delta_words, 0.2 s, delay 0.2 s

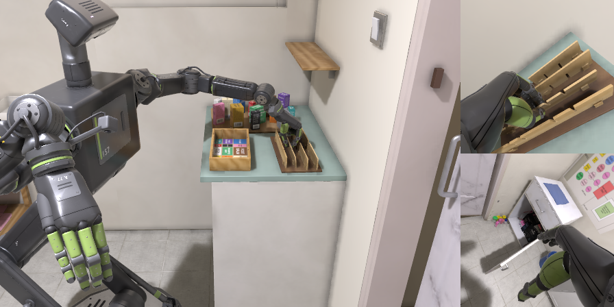R -219 424 492, -1 100 0, 59 0 -81, 96, tips 15 -12 123, 21 106 124, 4 106 125, -13 107 122, -28 104 102. L 228 662 1390, 0 100 0, -100 0 -4, 0, tips 15 -38 124, 22 -53 124, 3 -53 125, -10 -40 66, -22 -39 60. Base. Camera 708, 0 45 89, 100 0 0

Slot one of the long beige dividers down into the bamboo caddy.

R right 0t500500500 L left 1 down 1 away 1 tipaway 0 close 1t500493498i500504499m500504498r500500500l501500500 B500500500
